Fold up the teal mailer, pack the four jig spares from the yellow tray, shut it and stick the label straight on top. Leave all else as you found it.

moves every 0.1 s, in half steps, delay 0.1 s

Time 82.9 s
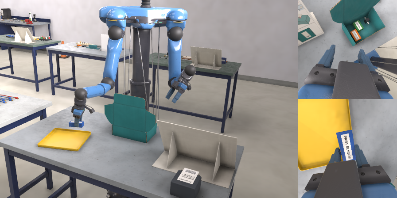C520 R390701678482596520509481598042e432651738 L540660686447580473456502590070e555655769

R516468576486438502500
R539470570488436501500
R574472559490436503500
R600472550493440504500
R611476545493444504500
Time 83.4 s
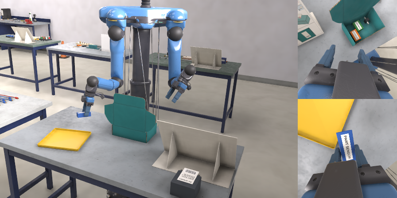C520 R402692697476597495453493588042e445656767 L540660687447580473456502590070e555655769

R611486543492452502500
R593514537493482496500
R576540527493512489500
R587536508497504490500
R608520488500480494500
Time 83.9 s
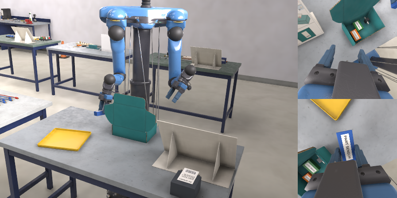C520 R426693707479596484436498577042e448652793 L540660687447580473456502590070e555655769

R619510479503468495500
R622506476503466495500
R624504477503464495500
R620506478503464497500
R603518481503470497500
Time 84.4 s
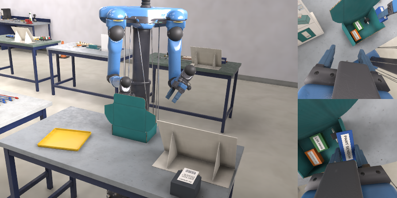C520 R461696701487597481416500554042e437653786 L540660687447581473456502590070e555655769

R581534487503476495500
R545560492501486498500
R515580496
R502574499
R499556502499500498500
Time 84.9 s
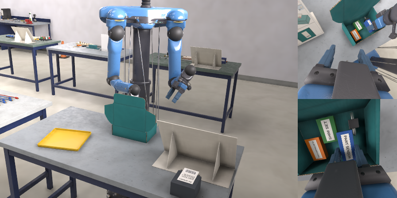C520 R476709699491598481409499541042e437655777 L540660687447580473456502590070e555655769

R499544502
R500536500500500500510
R500522500500500500506
hold
R498508501
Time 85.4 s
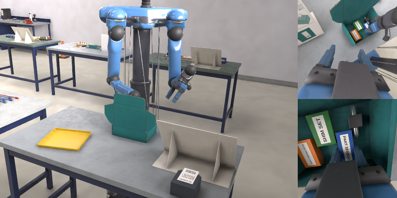C520 R476720699492598481409500541044e437655777 L540660687447580473456502590070e555655769

hold
hold
hold
hold
hold
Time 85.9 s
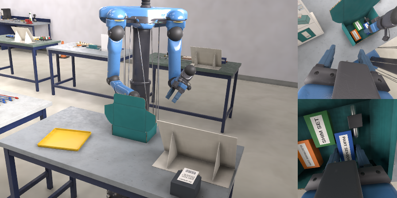C520 R475721699492598481409500541048e437655777 L540660687447580473456502590070e555655769

hold
R500468500 L527502493497494505474
R500434500 L556502485496488507500
R500410500 L564502483496486507500
R500400500500498500495 L566504483494486508500
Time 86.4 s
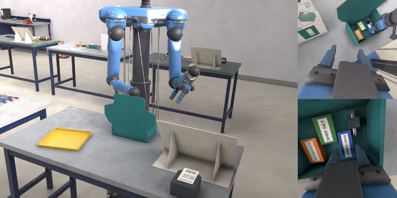C520 R475714699492598481409501541048e437655777 L546660685446578469452502588065e556655769

R495410495496484501500 L564504483494486510500
R487426489492468500500 L564504483494484510500
R479440483488452501500 L564504483494484508500
R476450480484442500500 L561502482496486507500
R476456481484440500500 L561502482496486507500
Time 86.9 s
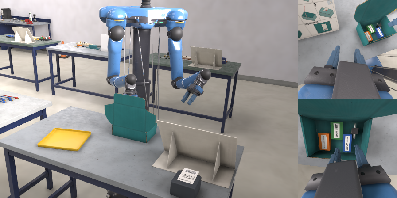C520 R472689696499596472401503513043e437655780 L566662680445571456439501579044e560654768

R479456483484440500500 L564504483494486508500
R479454483482440501500 L566504483494486508500
R479458483484444500500 L562502484496486507500
R489474489490466501500 L537502490
hold
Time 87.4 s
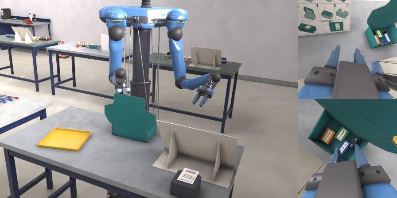C520 R467678692517591463408502462043e440654786 L582662676445565447430500571044e567652765

L500500500500498500500
R498500501
hold
hold
B499502497
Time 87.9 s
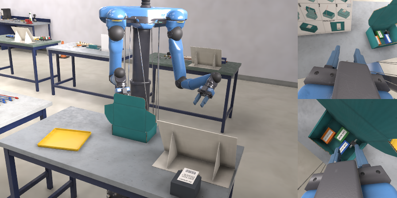C520 R466677691518591462409501458043e440654786 L583662675446564446429500570044e567652765

B496506487
B493512472
L501498504 B489517459
B486522448
B484527439
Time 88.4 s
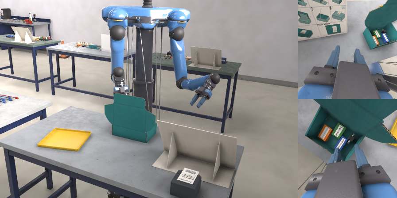C520 R461678699514591461406501467043e444654794 L576663671441564452436500577044e569652763

B483530432
B483530429
B483530431
B484529434
B486525441
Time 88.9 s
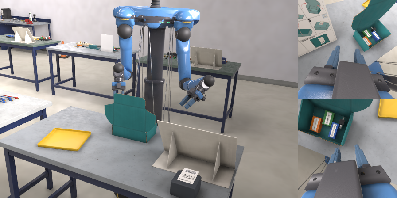C520 R453677720504591458400500490043e461654818 L558662667431564467456500590044e573652756

B488520450
B490515462
R496502499500498500500 B494510476
hold
hold
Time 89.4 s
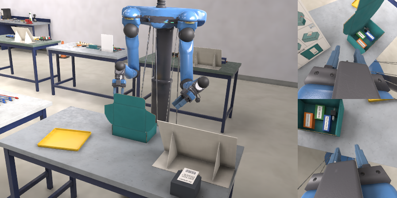C520 R451677736497591458400500507043e474654831 L545662665426564479473500596044e575652751

R498500499
hold
hold
hold
hold
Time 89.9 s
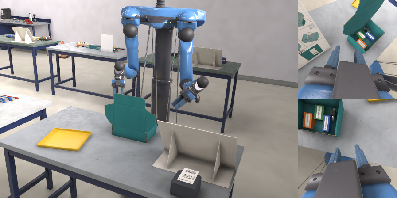C520 R450677736497591458400500507043e474654831 L544663665426564479472500596044e575652751

hold
hold
hold
hold
hold
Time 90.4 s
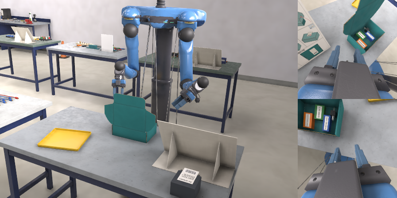C520 R450677736497591458400500507043e475654831 L544663665426564479472500596044e575652751

hold
hold
hold
R494490479511518480500
R491480459521536461500
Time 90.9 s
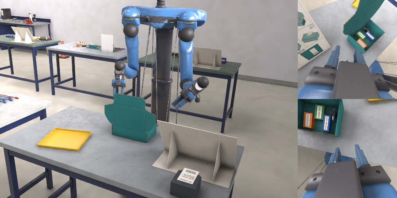C520 R450677736499591459400502509043e475654831 L545662665426564479472500596044e575652751

R489476449521544455500
R489476449517544456500
R491474451509546456500
R492472453502548454500
R492470453504548451500
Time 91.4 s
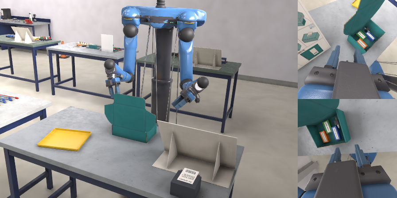C520 R448671723521593469418534547043e465656804 L544663664426564479472499596044e575652751

R493470452507546448500
R492472448512544445500
R489470445520542443500
R489470445526540443500
R489470445529536445500
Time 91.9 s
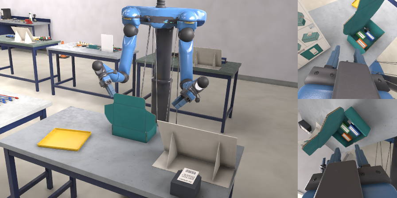C520 R445662707553577463477555581043e455653790 L545662665426564479472500596044e575652751

R489468445533532446500
R489466445538528447500
R488466445539524450500
R487468443539522452500
R493474444532526458500
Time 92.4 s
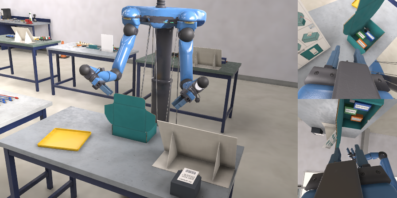C520 R442653691577555469523522595043e442644774 L545662665426564479472500596044e575652751

R505482447522528465500
R528502457511520478500
R549520468504510493500
R554524477
R541520483
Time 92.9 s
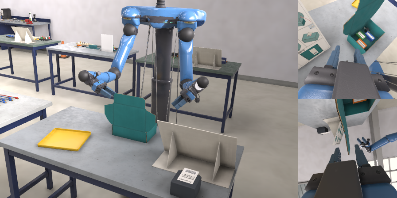C520 R449653679583542463541500591043e441640768 L544662665426564479472500596044e575652751

R520512490
R505504497
hold
hold
hold
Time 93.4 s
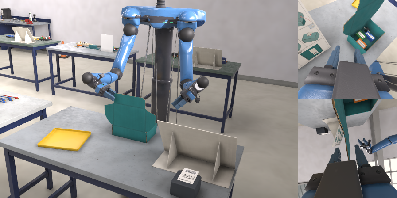C520 R453656677583542463541500591043e444641768 L544663665426564479472500596044e575652751

hold
R502498501
L502500501
hold
hold
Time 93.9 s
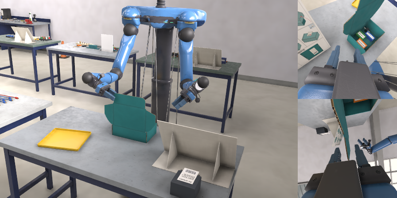C520 R453655677583543463541500591043e444641768 L545663665426564479472500596044e575652751

hold
R501500502500500500460 L500498500
R501500502500500500460
R500498500500500500460
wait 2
R500500500500500500467
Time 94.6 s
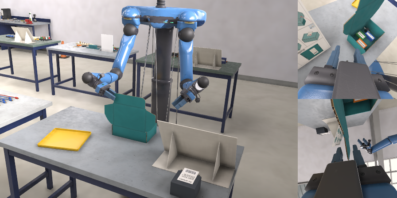C520 R453655677583542463541500591025e444641768 L545662665426564479472500596044e575652751

hold
hold
R502500506487500506500
R506502513463500516500
R508504516445500525500
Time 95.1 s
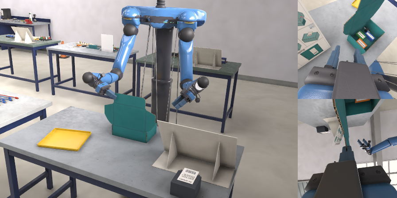C520 R454655678581542460541509591002e444642769 L545662665426564479472500596044e575652751

R509508518439500527500
R508510516439500527500
R506512515439500527500
R505514511439500527500
R505516509439498527500
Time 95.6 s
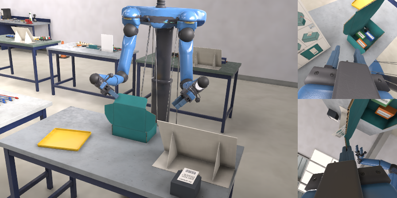C520 R456657683571532437531565569002e453651786 L545662665426564479472500596044e575652751

R505518509441498528500
R505518509441500528500
R503520505441500528500
R503520503441500528500
R501520502441500528500
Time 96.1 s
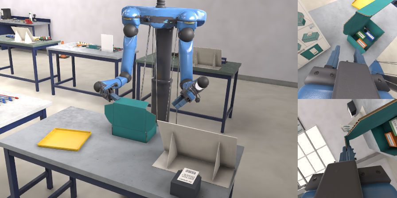C520 R457662685566510425510597521002e459655797 L545662665426564479472500596044e575652751

R499520498441500528500
R499520496441500528500
R498518494441500528500
R496516493443500528500
R495514491447502527500
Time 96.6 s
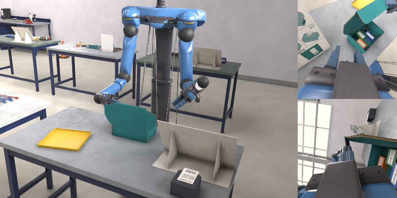C520 R457668685567483428485592465002e458654794 L545662665426564479472500596044e575652751

R495514491449502526500
R495512491452500523500
R499504496478500512500
R503494503521500492500
R505484511548500479500
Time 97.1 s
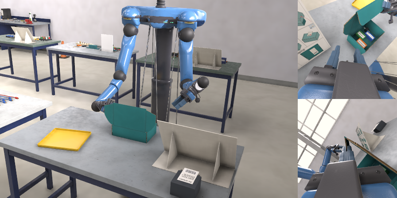C520 R456670683570471435473573438002e450649781 L545663664426564479472500596044e575652751

R506482515557500474500
R505480511557500474500
R502480506557500472500
R501480502555500473500
R500480500552500476500
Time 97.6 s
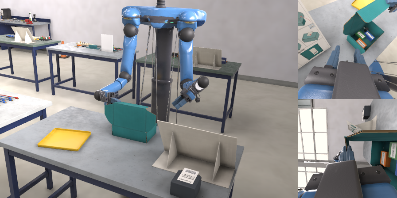C520 R457666685566495425494599488002e459654796 L545662665426564479472500596044e575652751

R500484500540502481528
R500492500520502489500
hold
hold
R500500500498500501500
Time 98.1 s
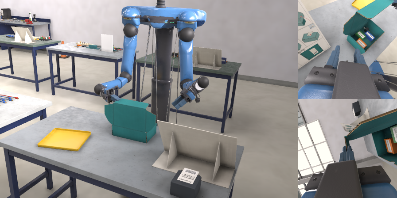C520 R457663685565506425506599513002e460655798 L545662665426564479472500596044e575652751

hold
hold
hold
R489496513504500499514 L493502496500506500500
R467488538513500494500 L477504485500518500500
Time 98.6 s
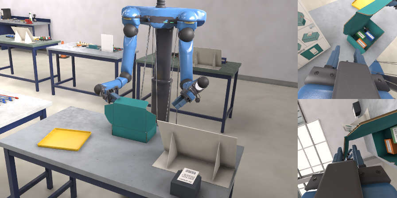C520 R457663685565506425506599513030e460655798 L545662665426564479472500596044e575652751

R453486550514496496500 L467508478499526498500
R451490542502488508500 L464510474499528498500
R454496529488478524500 L464510474499528498500
R459504515473470538500 L466508474499530498500
R460506506465464547500 L466508474499530498500
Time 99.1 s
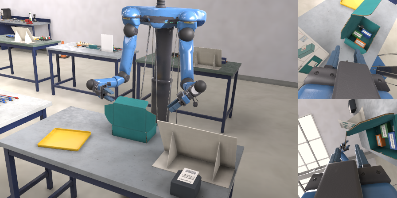C520 R444661696572513432493599513044e456654797 L536665658424565499498500600044e574648738

R460508504461462550500 L466510474499528498500
R462508504461462548500 L466510474499528498500
R460508504461464548500 L469508475499528498500
R464510503461464550500 L469508475499528498500
R470510498461462550500 L469508475499526498500
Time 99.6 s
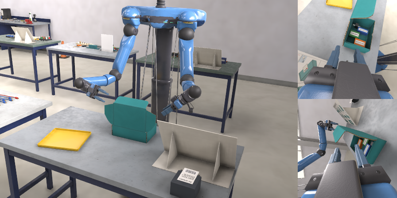C520 R433663697584528453454582467044e441647783 L526668651428566520526500596044e570637721

R479510491461462550500 L471510483499522498500
R488512485461464550500 L471516493498514499500
R493512481461464550500 L474520503498506499500
R496512478461464550500 L476522511500502500500
R496512478461464548500 L478522512
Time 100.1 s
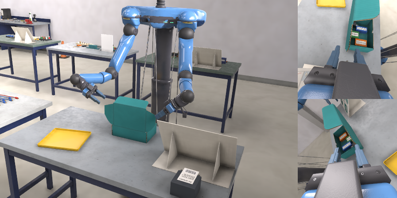C520 R429667694580550467445541428044e435641773 L519672648432567530541500591044e565627710

R500514477464466545500 L482518509
R510524477472476534500 L483516507
R531538475486488518500 L485514506
R544544478 L486514508
R539538481 L488514507
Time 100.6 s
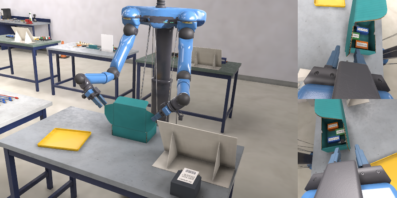C520 R433674686568567470459500409044e438640770 L513677650432567531541500591044e562628711

R526526489 L489510507
R512510497
R502500499498500501500
R500498500
R500500500500500500500 L500500500
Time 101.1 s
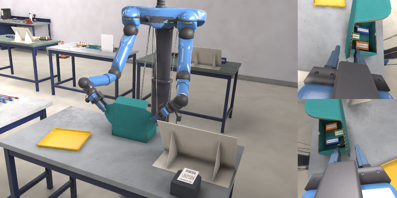C520 R438679684568567469459500409044e441641769 L511679651432567530541500591044e561629712

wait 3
R501498502
hold
hold
L500498500
hold
hold
R499500496500498500460 L500500500500500500460
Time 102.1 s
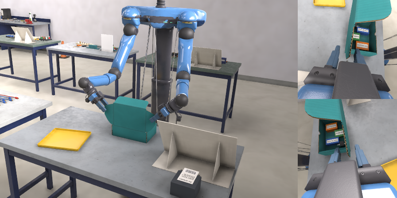C520 R438679684568567470459500409044e441641769 L511679651432567530541500591044e561629712

R500500492500502500460 L500500500500494500460
R504500499500520500460 L502500506500476500460
R509500512500540500461 L504500515500460500500
R514498521500550500500 L507498525500450500461
R516496521500556500500 L505496528500444500500
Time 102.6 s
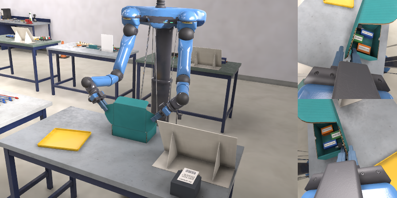C520 R439680685560567457442500419007e445645775 L511680653428567515520500598017e563637721

R519496516498560501500 L501498527500440500500
R520496513498560501500 L498500523499440502500
R522498511500558500500 L494500522499440502500
R524498506500558500500 L489500522500440500500
R526498503498560501500 L487500522500440500500
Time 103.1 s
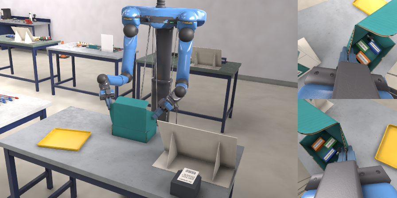C520 R444680689528568432407501463006e461655798 L511679659431567473463500593007e566652751

R526498503498560501500 L485500523500442500500
R525498502500558500500 L485500521500442500500
R524498498500558500500 L484502517500442500500
R524500496498556501500 L481502515498442501500
R524500496497552503500 L481504515497446503500
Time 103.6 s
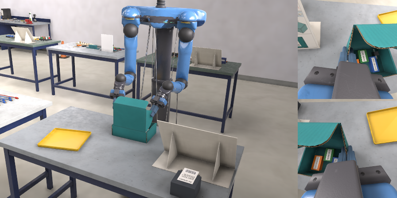C520 R450679690486567427402500520006e468656810 L508679665457567440419500558007e567656770

R520504499491546505500 L485506514493454506500
R519506503485536506500 L490510517488464507500
R518512512477522508500 L499514521478478510500
R514518521470508512500 L507520525470492512500
R513524526467502515500 L512526528469498515500
